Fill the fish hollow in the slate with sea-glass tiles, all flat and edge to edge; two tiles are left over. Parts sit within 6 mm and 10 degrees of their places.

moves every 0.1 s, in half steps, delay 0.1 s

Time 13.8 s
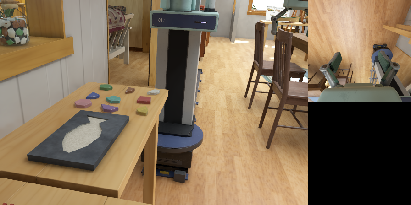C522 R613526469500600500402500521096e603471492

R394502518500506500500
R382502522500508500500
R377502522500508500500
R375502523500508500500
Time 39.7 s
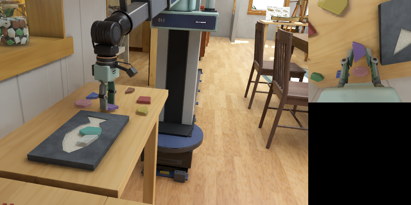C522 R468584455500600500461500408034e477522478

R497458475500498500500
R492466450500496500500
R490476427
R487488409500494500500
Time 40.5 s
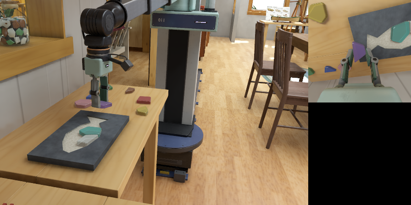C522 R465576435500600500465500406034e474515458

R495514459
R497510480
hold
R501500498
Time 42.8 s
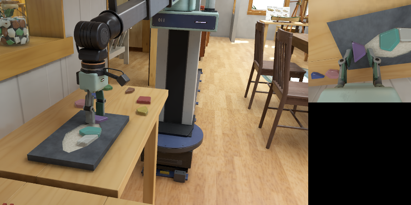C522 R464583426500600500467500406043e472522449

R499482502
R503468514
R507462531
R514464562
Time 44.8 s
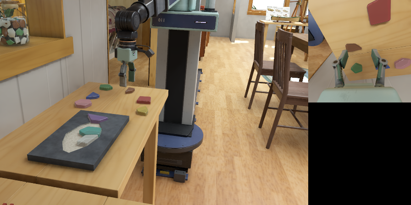C522 R481580500500600499465500406065e490517523

hold
R501504503
hold
hold
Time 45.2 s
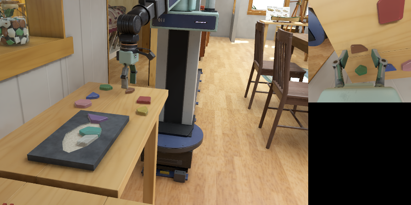C522 R482583504501600500465500406065e491519526

R501508498
R501518498
R500522500
R500520500
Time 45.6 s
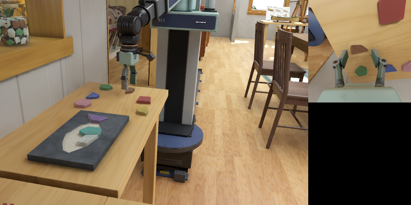C522 R482584503500600500465500406065e491520526

R500514500
R500510500
R500506500
hold
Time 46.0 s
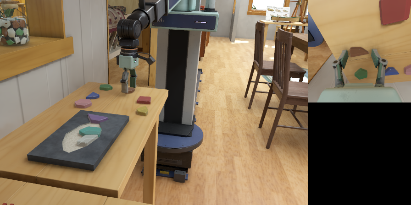C522 R482587503501600500465500406065e491522525

hold
R500500500500502500474
hold
hold
hold
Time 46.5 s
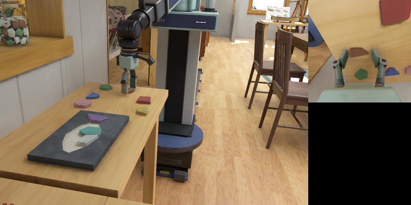C522 R482587503501600500464500407064e491523525

hold
hold
R500496500
R500488500
R500478500
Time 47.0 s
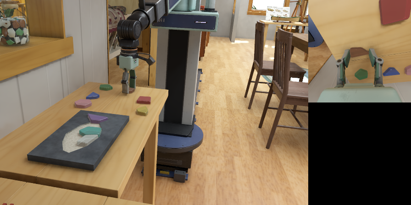C522 R482587503501600500464500407052e491523525

R500466500
R499460493
R495456481
R487462456500504500500
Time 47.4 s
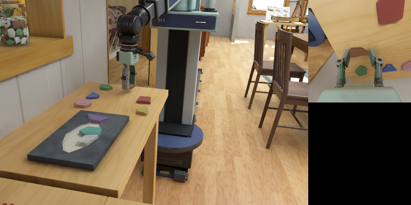C522 R482582503500600500464500407052e491518525

R479470427500506500500
R474482403500510500500
R468490391500510500500
R468498386500510500500
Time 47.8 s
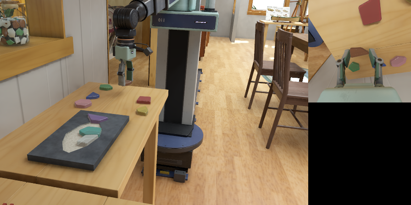C522 R478576490500600500461500408052e487514510

R467500383499510502500
R467500383499512502500
R467500383500512500500
R467500383500512500500
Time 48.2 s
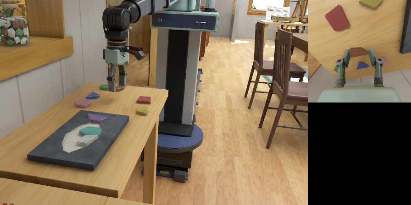C522 R473576472500600500455500410052e482514495

R467500382500510500500
R467500382500510500500
R467500383500510500500
R467500383498512499500
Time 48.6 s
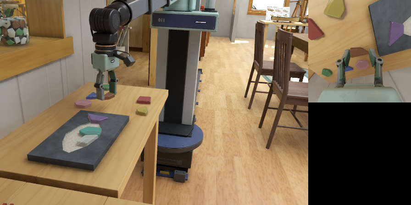C522 R467576452500600500449500414052e476515474

R467498383498512499500
R467500383499512502500
R467502383499510502500
R469506389500510500500
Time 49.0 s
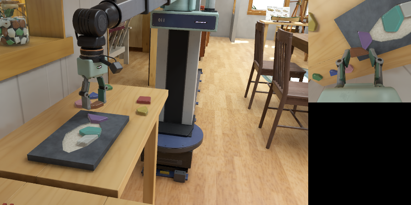C522 R461576431500600500444500417052e470515454

R472510398498510499500
R477514418
R482514441500506500500
R490512466
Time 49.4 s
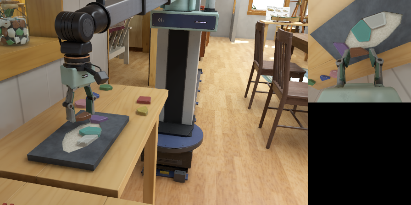C522 R456578413500600500439500421052e465517436

R496506483
hold
hold
hold
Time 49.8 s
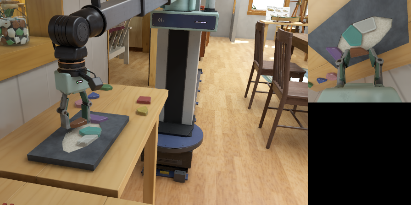C522 R455579409500600500438500422052e463518432

R497506501
R497512501
R497518501
R498518499
R498516499
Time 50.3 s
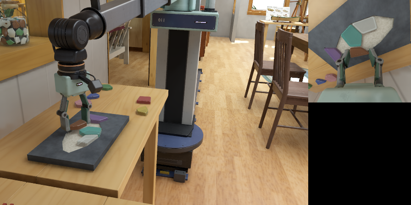C522 R455581409500600500438500422052e463520432

R500514500
R500510500
R500508500
hold
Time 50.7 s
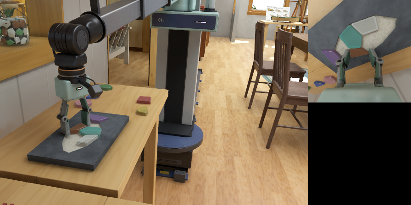C522 R455584409500600500438500422052e463522432

hold
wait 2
R500500500500500500510
R500500500500500500508
hold
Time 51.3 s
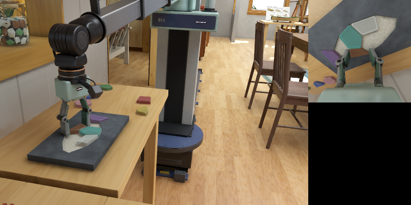C522 R455584409500600500438500422058e463523432

R500500500
R500496500
R500488500
R499474508
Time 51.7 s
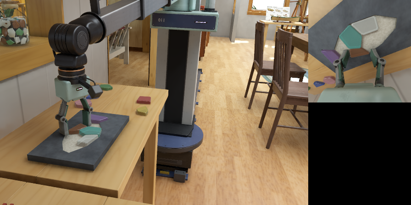C522 R455584409500600500438500422060e463523432

R498462521
R497460544
R495466573500502500500
R492478596500504500500
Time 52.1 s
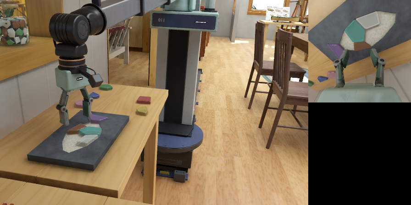C522 R454577413500600500438500422060e463517435

R491488610
R491494615500504500504
R490498617500504500500
R490500617500504500500
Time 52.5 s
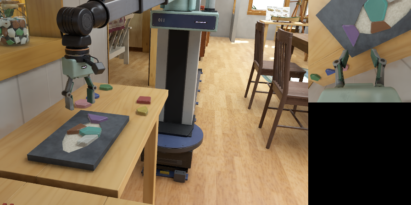C522 R453575432500600500436500423065e462515453

R490502617500504500500
R489502618500504500500
R489500618500504500500
R490502617502504501500
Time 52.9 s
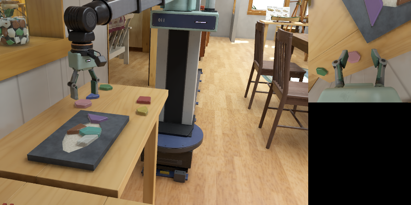C522 R451575453500600499434500425064e461514473

R490506617502506501500
R491514610
R492524602500504500500
R493532583
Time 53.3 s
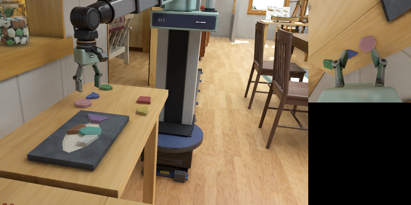C522 R449577473500600500432500427064e461515493

R495536561
R497528535500502500500
R499518514
hold
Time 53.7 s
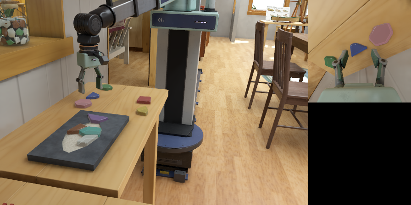C522 R449582483500600499431500428064e461519504

hold
R500500500
hold
R500504500
R500512500
R500520500
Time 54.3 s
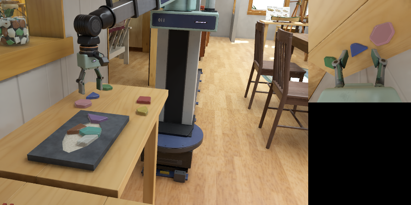C522 R449583483500600500431500428064e461521504

R500522500
R500518500
R500512500
R500508500
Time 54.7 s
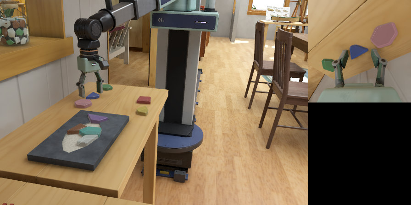C522 R448586483500600500431500428064e461523504

hold
R500502500500500500475
hold
hold
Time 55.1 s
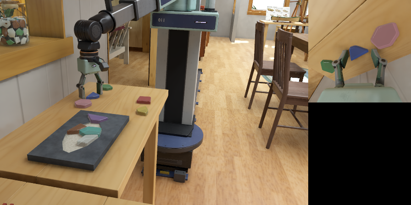C522 R448587483500600500431500428064e461524504

hold
hold
hold
R500496500
R500488500
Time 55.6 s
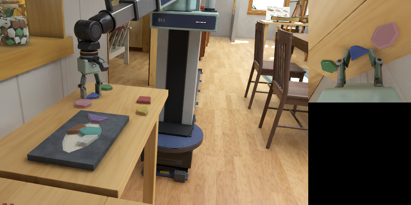C522 R448587483500600499431500428051e461524504

R500478500
R500466500
R501460492500504500500
R502456479500510500500
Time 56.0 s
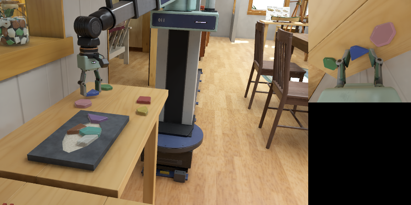C522 R448583483500600500431500428051e461521504

R504462452502524501500
R507470419502538501500
R509480392500552500500
R510490377500560500500
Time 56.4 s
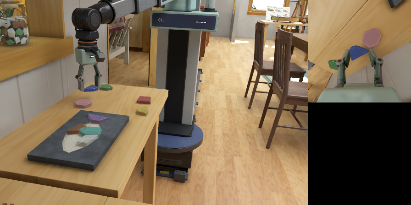C522 R449577474500600500420500440051e461516498

R512498371498564499500
R511500369500564500500
R511500369498564499500
R511498369500566500500
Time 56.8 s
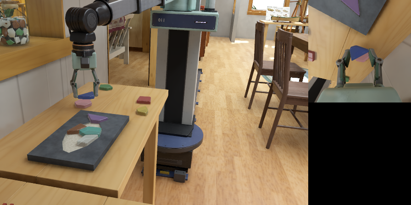C522 R451576451500600500403500474051e462515476

R511498369498566499500
R511500369500566500500
R511500369500564500500
R513500370500564500500
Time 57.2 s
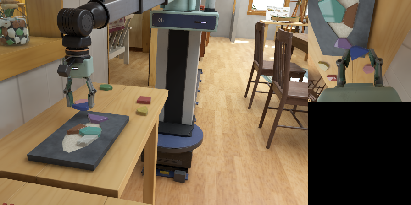C522 R453576428500600500401500513051e462515454

R511500369498564499500
R511502371498566499500
R511506375498562499500
R509510385500558500500
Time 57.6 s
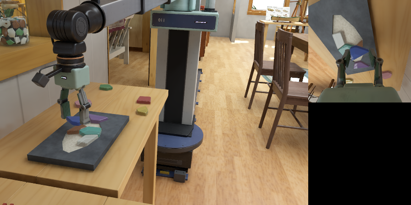C522 R455577403500600500416500554051e463516426

R509512407500546500500
R507514434499532502500
R504512463499520502500
R500506483
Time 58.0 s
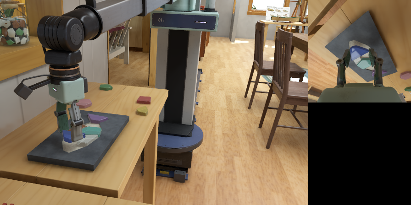C522 R456579390500600500429500571051e464518414

hold
hold
hold
R500506500
R500512500
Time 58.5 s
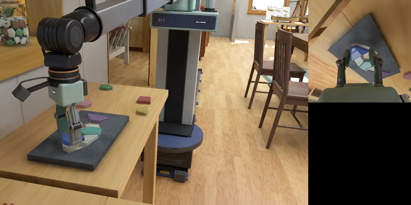C522 R456579389500600500432500573051e464519412

R500518500
R500518500
R500516500
R500514500
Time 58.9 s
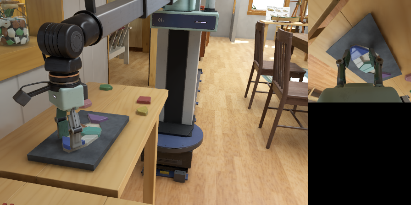C522 R456582389500600500432499573051e464521412

R500512500
hold
R500504500
hold
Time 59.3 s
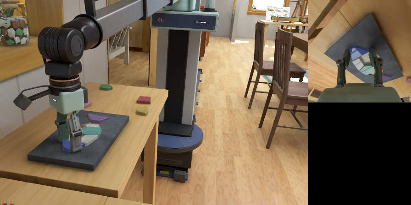C522 R456584389500600500432500573051e464523412

hold
R500500500500500500510
R500500500500500500508
hold
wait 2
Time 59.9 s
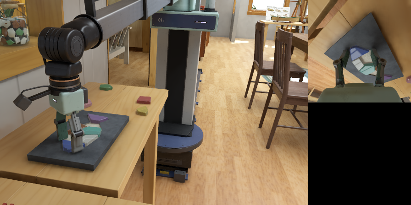C522 R456584389500600500432499573059e464523412

hold
R500496500
R500488500
R504474506500498500500
R511462515500494500500
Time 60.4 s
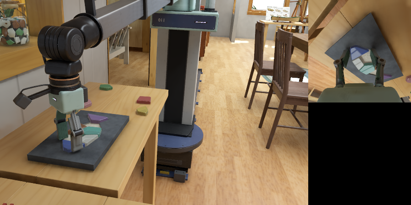C522 R456583389500600500431499573059e464522412

R521460534500484500500
R534464556500474500500
R546476574500464500500
R554488586500460500500
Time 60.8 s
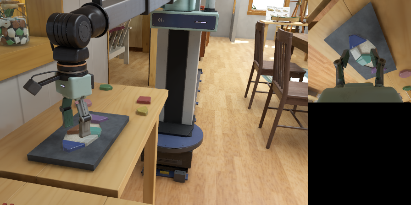C522 R460576395499600500424500565059e467517417

R557496589501458498490
R556500591501458498500
R556500591500458500500
R556500591500458500500
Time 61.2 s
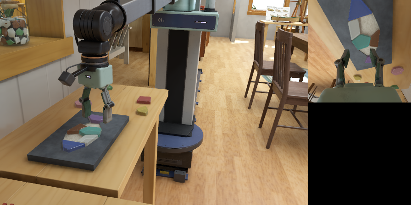C522 R470575411500600500410500544050e476515432

R556500591500458500500
R554500591500458500500
R556500591500458500500
R556500591500458500500
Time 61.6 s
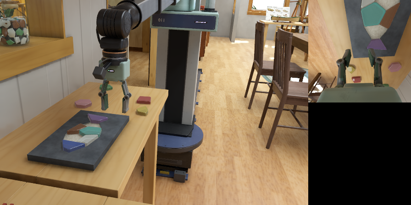C522 R480575427500600499402500520049e485515449

R556502591503458499500
R556506591503458499500
R553514588500458500500
R550522580500462500500
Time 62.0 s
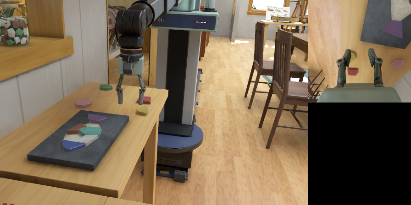C522 R490576443500600500400500494049e495515465

R539528565500470500500
R527532545500478500500
R515528527
R508516512500494500500
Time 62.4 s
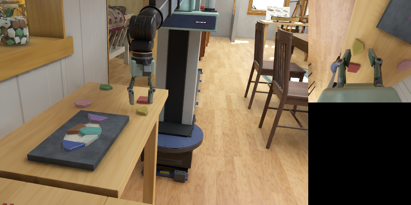C522 R497581454500600500403500476049e502519478

hold
hold
hold
R500508500
R500516500
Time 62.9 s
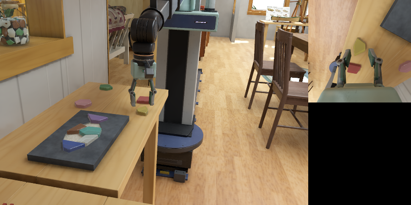C522 R497582454500600500403500475049e503520478

R500522500
R500522500
R500516500
R500510500
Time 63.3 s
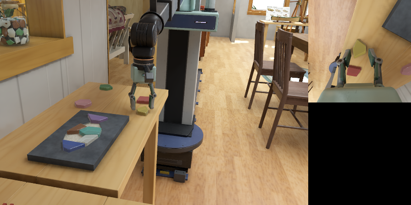C522 R497586454500600500403500475049e503523478

hold
R500502500500500500474
hold
hold
